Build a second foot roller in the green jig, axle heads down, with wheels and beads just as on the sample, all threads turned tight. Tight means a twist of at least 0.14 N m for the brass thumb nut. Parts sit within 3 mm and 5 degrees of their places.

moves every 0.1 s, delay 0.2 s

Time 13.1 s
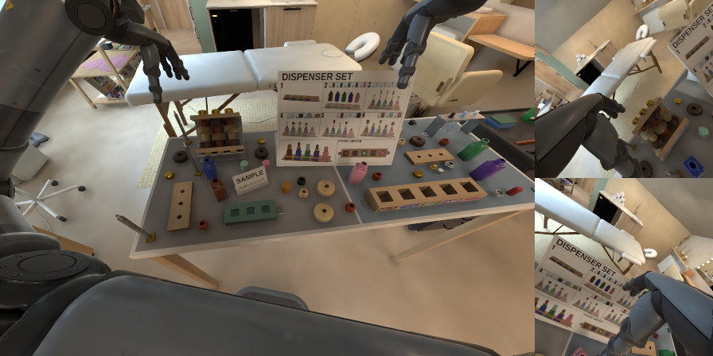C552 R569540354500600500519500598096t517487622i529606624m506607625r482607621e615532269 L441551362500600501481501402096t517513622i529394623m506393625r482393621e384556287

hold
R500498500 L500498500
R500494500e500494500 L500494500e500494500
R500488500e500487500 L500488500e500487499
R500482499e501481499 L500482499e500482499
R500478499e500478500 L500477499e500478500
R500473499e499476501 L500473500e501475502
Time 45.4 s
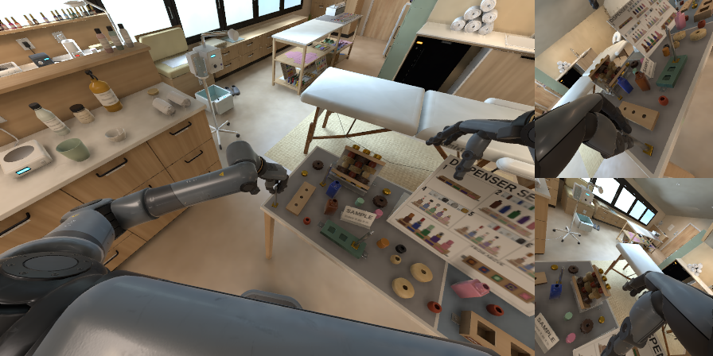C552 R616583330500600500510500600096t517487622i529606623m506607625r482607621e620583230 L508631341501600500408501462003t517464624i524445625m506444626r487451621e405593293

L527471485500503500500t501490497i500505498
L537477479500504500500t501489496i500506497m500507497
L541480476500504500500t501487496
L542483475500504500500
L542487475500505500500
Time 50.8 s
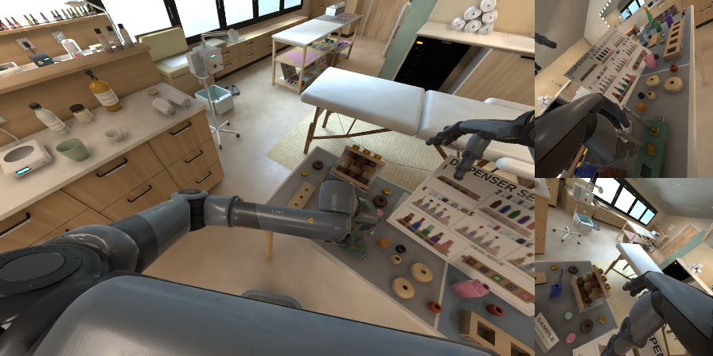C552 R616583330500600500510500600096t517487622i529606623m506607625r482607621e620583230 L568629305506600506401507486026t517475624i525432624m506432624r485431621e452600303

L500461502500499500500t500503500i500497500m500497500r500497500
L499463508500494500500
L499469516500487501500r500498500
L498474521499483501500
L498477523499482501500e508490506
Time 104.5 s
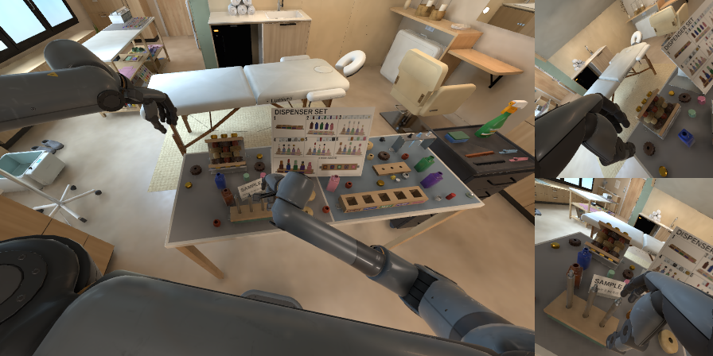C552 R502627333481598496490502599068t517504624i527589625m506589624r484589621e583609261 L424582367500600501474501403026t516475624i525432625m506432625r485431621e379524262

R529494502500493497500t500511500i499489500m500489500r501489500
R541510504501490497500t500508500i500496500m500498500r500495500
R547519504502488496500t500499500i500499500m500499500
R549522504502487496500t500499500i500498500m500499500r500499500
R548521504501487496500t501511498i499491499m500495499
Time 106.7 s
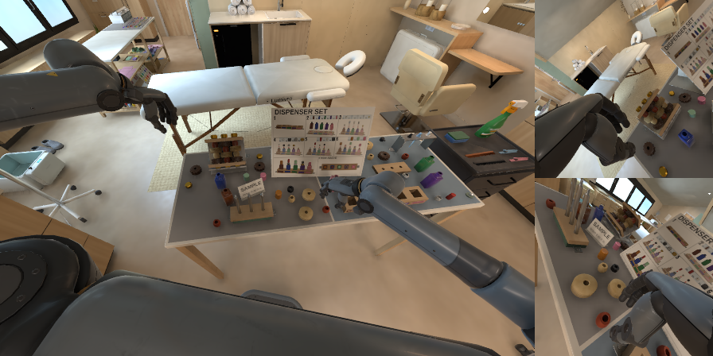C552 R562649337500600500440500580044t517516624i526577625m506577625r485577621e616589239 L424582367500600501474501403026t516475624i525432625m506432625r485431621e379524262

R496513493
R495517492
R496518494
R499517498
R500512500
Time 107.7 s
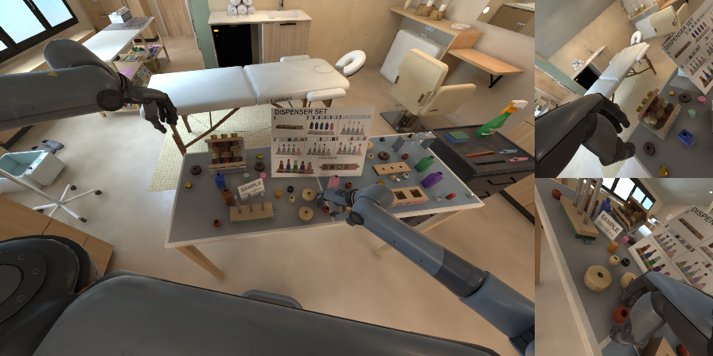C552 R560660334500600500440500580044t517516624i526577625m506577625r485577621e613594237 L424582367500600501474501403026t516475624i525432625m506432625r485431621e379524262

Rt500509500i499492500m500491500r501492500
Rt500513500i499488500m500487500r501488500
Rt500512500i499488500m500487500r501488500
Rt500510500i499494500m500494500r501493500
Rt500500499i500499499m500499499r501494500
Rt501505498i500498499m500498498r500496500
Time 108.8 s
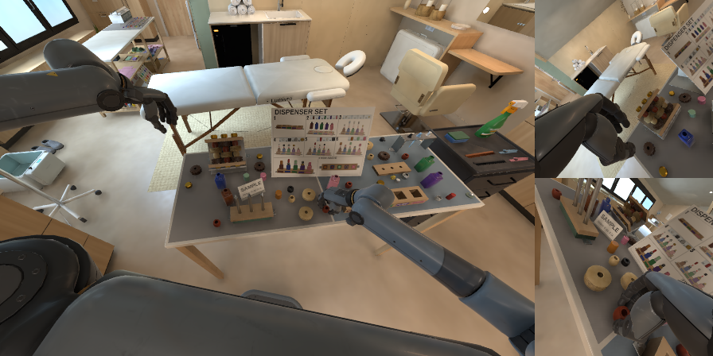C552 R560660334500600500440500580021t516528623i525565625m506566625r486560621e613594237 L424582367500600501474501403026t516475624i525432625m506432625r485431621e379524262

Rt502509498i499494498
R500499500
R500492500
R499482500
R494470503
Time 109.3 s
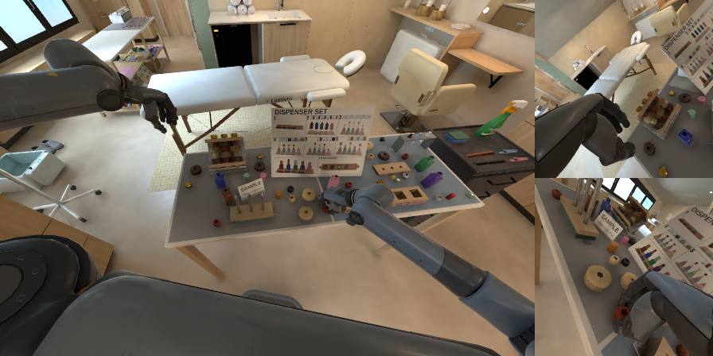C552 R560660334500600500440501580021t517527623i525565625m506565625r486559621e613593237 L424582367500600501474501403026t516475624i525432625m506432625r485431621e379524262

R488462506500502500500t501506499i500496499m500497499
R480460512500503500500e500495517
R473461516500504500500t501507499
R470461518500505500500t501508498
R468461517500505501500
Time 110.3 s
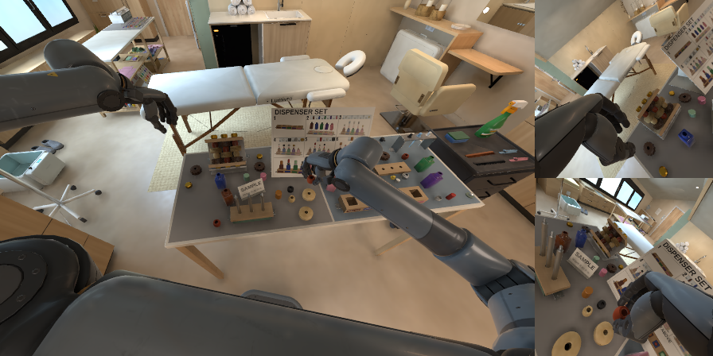C552 R534619348500600500452500588021t517527623i525565625m506565625r486559621e605592262 L424582367500600501474501403026t516475624i525432625m506432625r485431621e379524262

R461482495500506500500
R458488489500505500500
R456492484500505500500
R455496479500506500500
R454499476500506500500
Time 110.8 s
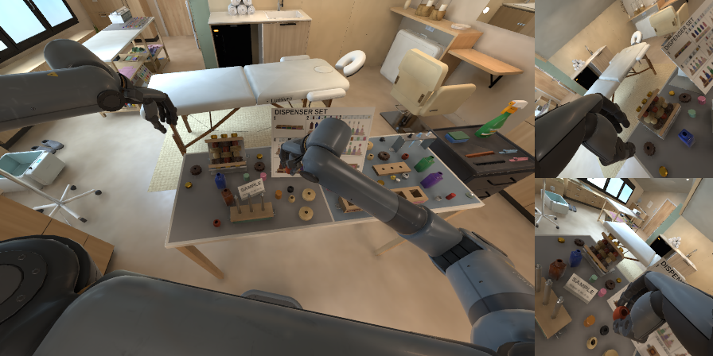C552 R514611345500600500461500592021t516527623i525565625m506565625r486559621e592594275 L424582367500600501474501403026t516475624i525432625m506432625r485431621e379524262

R454500476500506500500
R457502478500505500500
R471510484500503500500
R486517492500502500500
R496512497
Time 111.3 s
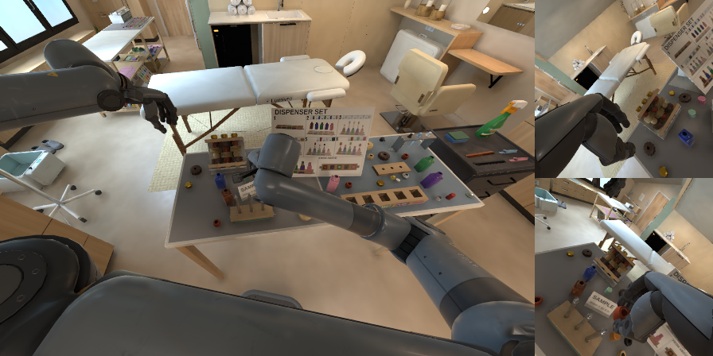C552 R490611334500600500470500596021t516527623i525565625m506565625r486559621e576598281 L424582367500600501474501403026t516475624i525432625m506432625r485431621e379524262

hold
R501501500
hold
R500500500
hold
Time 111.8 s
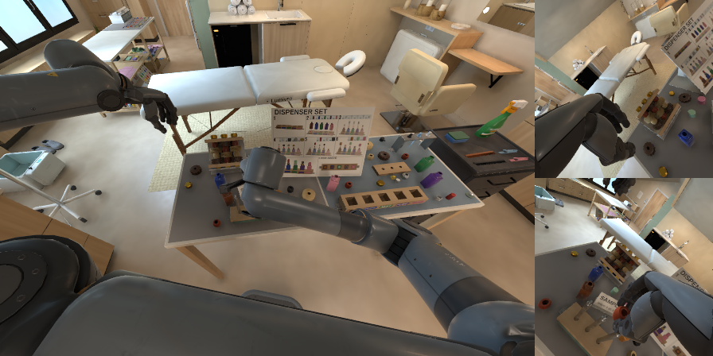C552 R488615333500600500472500596021t516527623i525565625m506565625r486559621e575599280 L424582367500600501474501403026t516475624i525432625m506432625r485431621e379524262

hold
hold
R497504499
R494509498
R493512497e498501500
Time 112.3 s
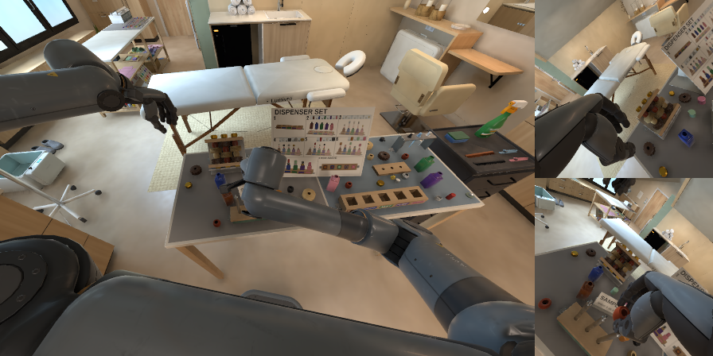C552 R487617332500600500472500596021t516527623i525565625m506565625r486559621e575599280 L424582367500600501474501403026t516475624i525432625m506432625r485431621e379524262

R493512497
R496511498
R499510499
R501509500
R501510500
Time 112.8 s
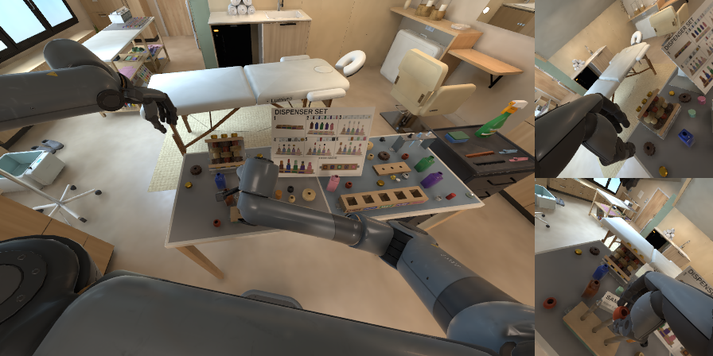C552 R485622331500600500472501596021t516527623i525565625m506565625r486559621e574600279 L424582367500600501474501403026t516475624i525432625m506432625r485431621e379524262

R500515500
R500521500
R501527500
R501531499
R500532500
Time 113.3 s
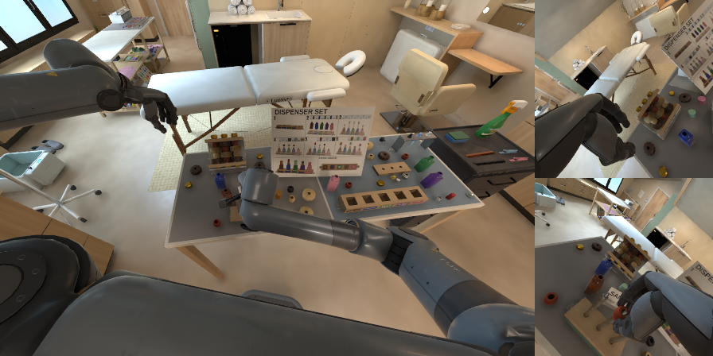C552 R485632331500600499472501596021t516527623i525565625m506565625r486559621e575603276 L424582367500600501474501403026t516475624i525432625m506432625r485431621e379524262

R500531500e502504494
R500523500
R501514500
R500507499
hold
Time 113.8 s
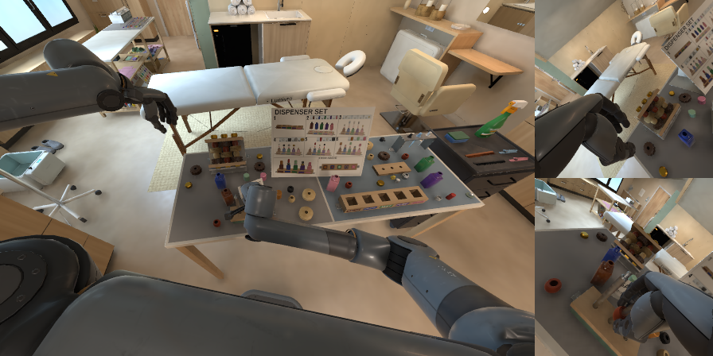C552 R485646331500600500472500596021t516527623i525565625m506565625r486559621e576605273 L424582367500600501474501403026t516475624i525432625m506432625r485431621e379524262

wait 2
Rt501505499i500497499m500498499
Rt501500500i500499500m500499500
Rt500499500i500501500m500501500r500501500
Rt500499500i500502500m500502500r500502500
Rt500498500i500503500m500503500r500503500
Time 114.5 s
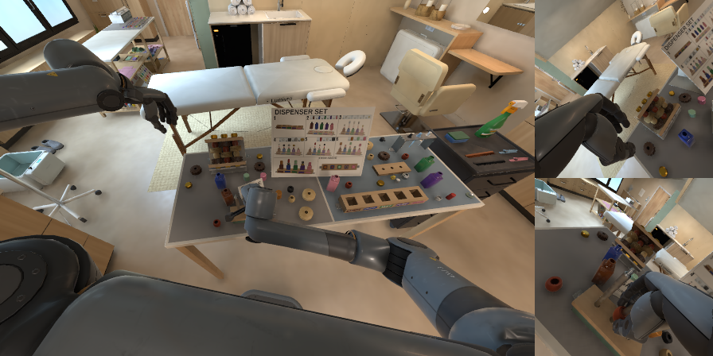C552 R485647331500600500472500596023t517526624i525566625m506566625r486559621e576605272 L424582367500600501474501403026t516475624i525432625m506432625r485431621e379524262

Rt500497500i500503500m500503500r500504500
Rt500494500i501507500m500506500r499510500
Rt500496500i501505500r499510500
Rr499509500
hold
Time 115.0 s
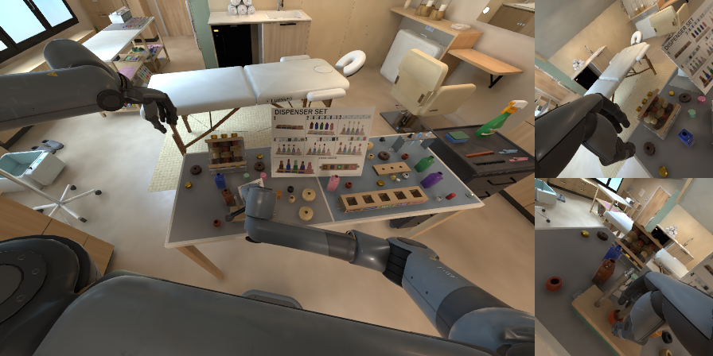C552 R485647331500600500472500596035t516521624i526572625m506572625r485569621e576605272 L424582367500600501474501403026t516475624i525432625m506432625r485431621e379524262

Rm500500499
hold
R500496500 L500504501500499500500t500505500i500495500m500495500r500495500
R500489500 L499511504500497500500t500511500i501489500m500489500r499489500
R500478500 L497522508500495500500t500516500i501485500m500485500r499485500
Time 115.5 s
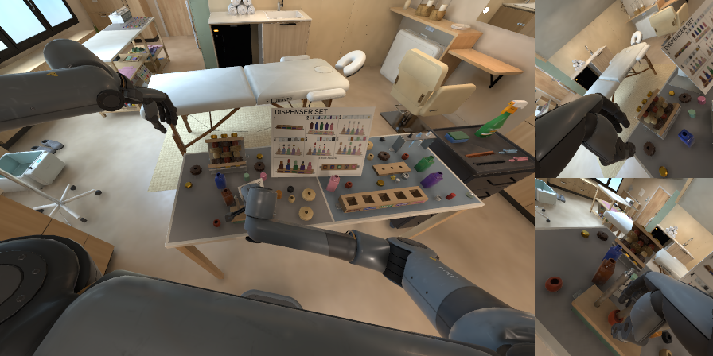C552 R485646331500600500472500596036t516520624i526573625m506573624r485573621e576605273 L424583368500600501475501403028t516475624i526431625m506431625r485431621e379524262

R500465501 L495535513500492500500t500518500i502483500m500483500r498483500
R500456501 L495546517500489500500t500514500i501487500m500487500r499487500
R500453501e496487515 L494550518500488500500
R506456503e500486514 L494551518501488500500
R518464508500501499500 L494551518501488500500
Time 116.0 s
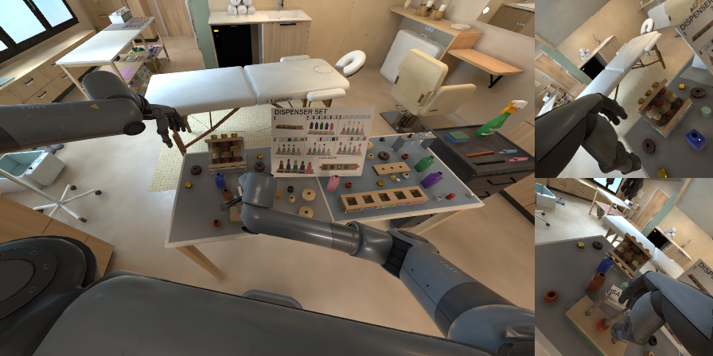C552 R485624332500600500472500596036t516520624i526573625m506573624r485573621e575602277 L422606376501600500493500400071t516497624i528410625m506409625r483409621e380529273

R531473513500502500500 L494551518501488500500
R542480518500503500500 L494551519501487500500
R548485521500503500500 L495551519501487500500
R549486522500503500500 L495551518501488501500e512530526
R548486522500504500500 L495546515501490501500
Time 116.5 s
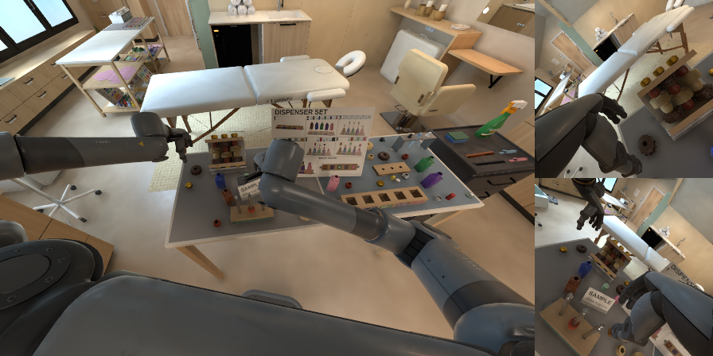C552 R503612339500600500476500597036t516520624i526573625m506573624r485573621e585597277 L419631385501600500515500401072t516498624i528409625m506409625r483409621e384544288

R548486522500504500500 L497537509501494500500
R548485521500503500500 L498525503
R549485521500503499500 L499510500
R549485520500504499500e521485493
R549485520500504500500
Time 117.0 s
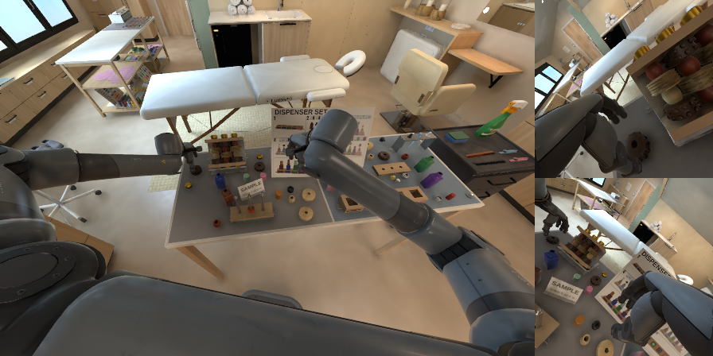C552 R530604351500600500482500598036t516520624i526573625m506573624r485573621e598592272 L417648390501600501524500403072t516498624i528409625m506409625r483409621e388555294

R548486520500503500500
R548487516500503500500
R547487511500504500500
R547487506500504500500
R546487500501504500500
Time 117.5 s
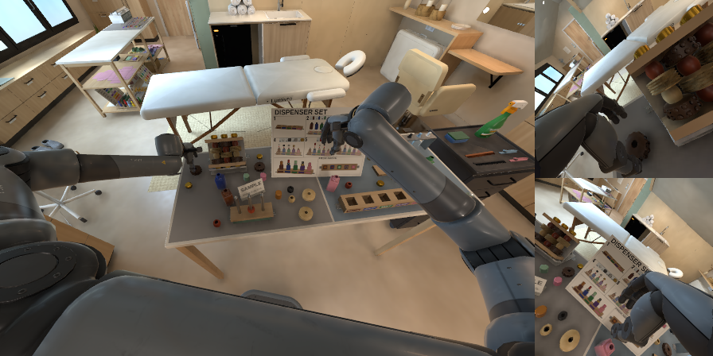C552 R560596360499600499489500599036t516520624i526573625m506573624r485573621e607585267 L417648390501600501524501403072t516498624i528409625m506409625r483409621e388555294

R547488495501505500500
R546489490500505499500
R545489485500505499500
R545490479500505500500 L500500500
R545491474500505500500
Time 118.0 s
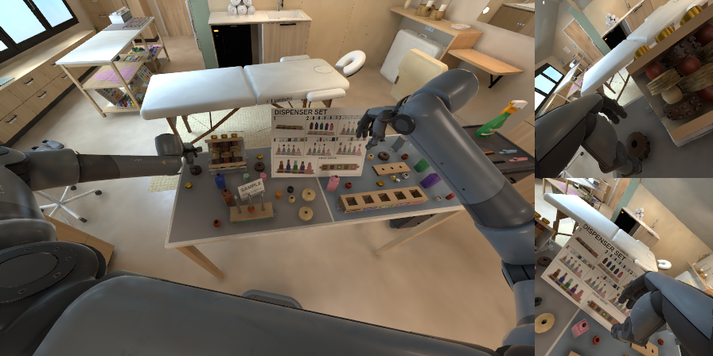C552 R585590355500600501498499600036t516520624i526573625m506573624r485573621e616581256 L417648390501600501524501403072t516498624i528409625m506409625r483409621e388555294

R544491470499505500500
R544491469499505500500
R543491469500505500500
R541492470500505500500
R534494475499504499500
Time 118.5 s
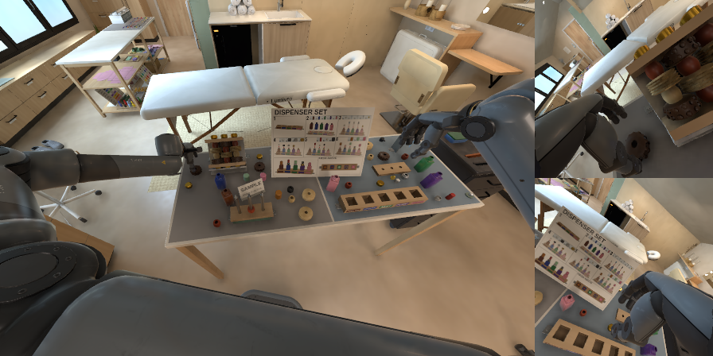C552 R609585338499600501507499600036t516520624i526573625m506573624r485573621e622578236 L417648390501600501524501403072t516498624i528409625m506409625r483409621e388555295

R523496483
R513497491499501500500
R505499497
hold
hold
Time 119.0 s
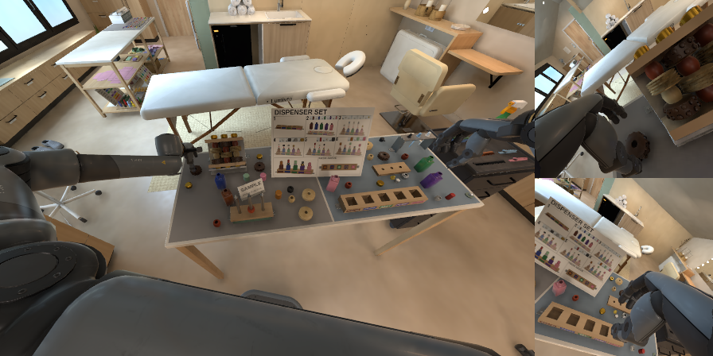C552 R618583331499600500510500599036t516520624i526573625m506573624r485573621e622578228 L417648390501600501524501403072t516498624i528409625m506409625r483409621e388555294

hold
hold
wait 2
L499507499
L499515497
L499520497
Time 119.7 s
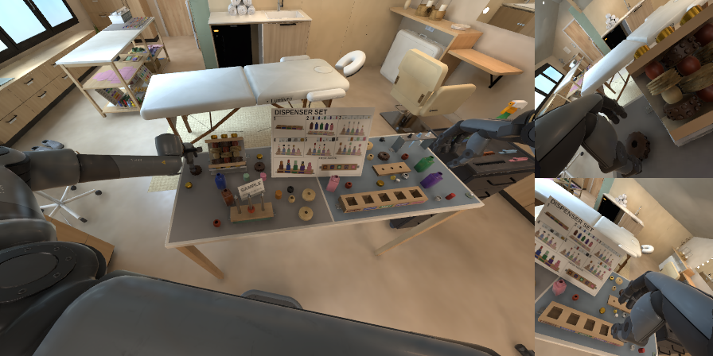C552 R618583331500600500510500599036t516520624i526573625m506573624r485573621e622578228 L417648390501600501524501403072t516498624i528409625m506409625r483409621e388555295

L499521499
L500517500
L500511499
hold
hold
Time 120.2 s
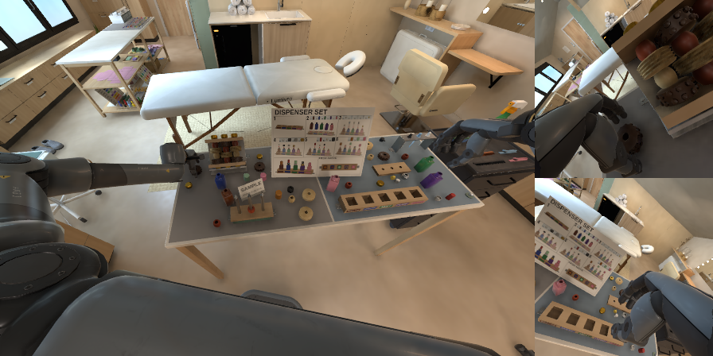C552 R618583331500600500510500599036t516520624i526573625m506573624r485573621e622578228 L417659389501600501524501403072t516498624i528409625m506409625r483409621e390561295

hold
L499500500t501495500i500505500m500505500r500505500
Lt501489500i499510500m500511500r501511500
Lt500489500i499511500m500512500r501511500
Lt500489500i499511500m500512500r501512500
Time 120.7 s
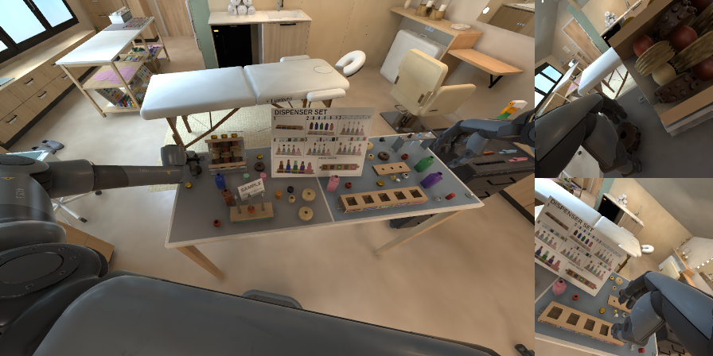C552 R618583331500600500510500599036t516520624i526573625m506573624r485573621e622578228 L417659389501600501524501403059t517491624i527416625m506416625r484416621e390562295

Lt500490500i500505500m500505500r500505500
Lt500503500i499505500m500500499r500505500
Lt500499499i500502499m500501499r500504500
Lt501494499i500505499m500503499
Lt501486498i500505499m500504499
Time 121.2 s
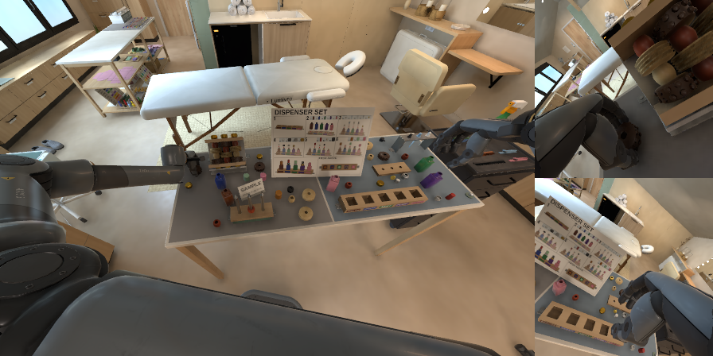C552 R618583331500600500510500599036t516520624i526573625m506573624r485573621e622578228 L417659389501600501524501403049t517488624i526423625m506422624r485426621e390562295

Lm500504500
Lt501486498i499508499m500506499r500502500
Lt501487499r500503500
hold
hold
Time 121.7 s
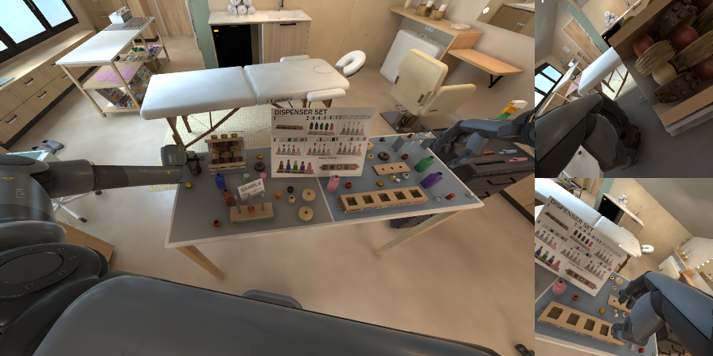C552 R618583331500600500510500599036t516520624i526573625m506573624r485573621e622578228 L417659389501600501524501403046t517486623i526423625m506422624r485429621e390562295

L500494500
L500487500
L500477500
L501473500
L500481500
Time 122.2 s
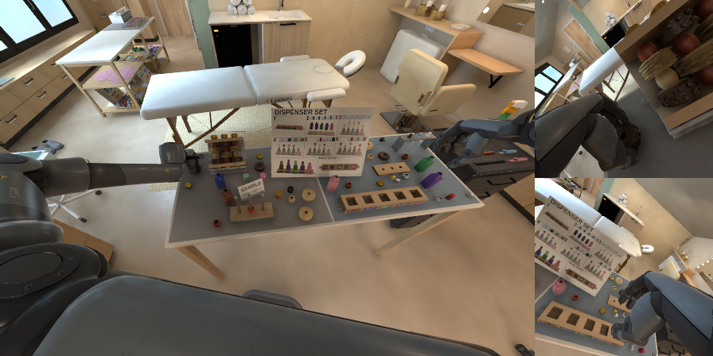C552 R618583331500600500510500599036t516520624i526573625m506573624r485573621e622578228 L417652389501600501524501403046t517486623i526423625m506422624r485430621e389558294

hold
hold
hold
hold
hold
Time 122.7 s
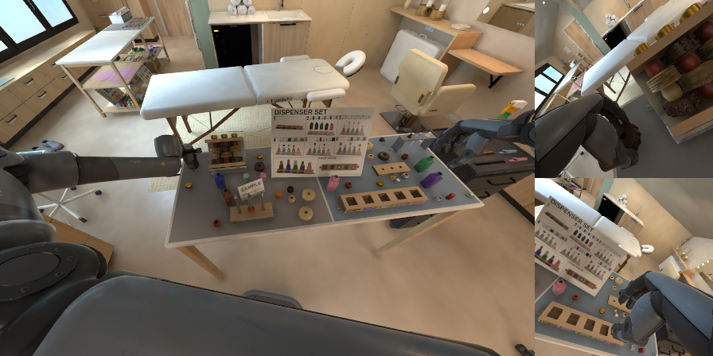C552 R618583331500600500510500599036t516520624i526573625m506573624r485573621e622578228 L417649389501600501524501403046t517486623i526423625m506422624r485430621e388555293

B500500503
B500500508
B500500515
B500500522
L498500499500499500500 B500500528
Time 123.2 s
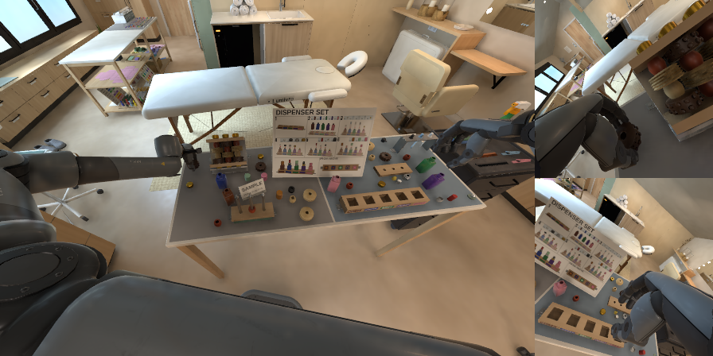C552 R618583331499600500510500599036t516520624i526573625m506573624r485573621e622578228 L417649389501600501524501403046t517486623i526423625m506422624r485430621e387555294

R499500501 B500500533
B500500537
B500500543
B500500548
R499499500 B500500552
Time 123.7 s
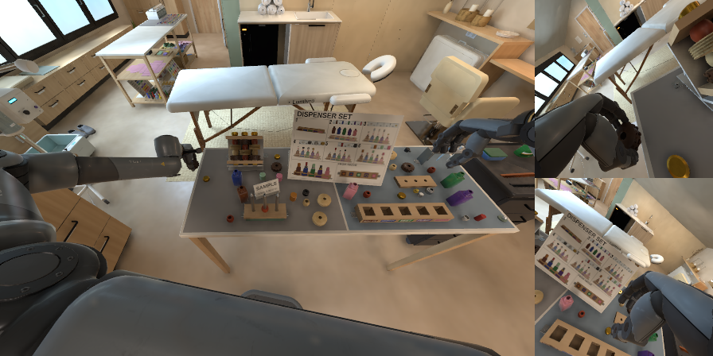C552 R618583331499600500510500599036t516520624i526573625m506573624r485573621e622578226 L416649389501600501525501403046t517486623i526423625m506422624r485430621e389555296

L499500500 B500500556
B500500561
B500500566
R499500500 L499500499 B500500570
B500500573
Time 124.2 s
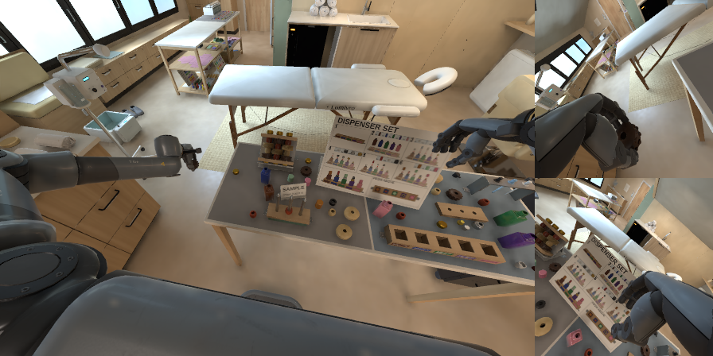C552 R618583331499600500510500599036t516520624i526573625m506573624r485573621e622578225 L416649389501600501525501403046t517486623i526423625m506422624r485430621e389555296

B500500576
B500500579
B500500581
B500500582
B500500584
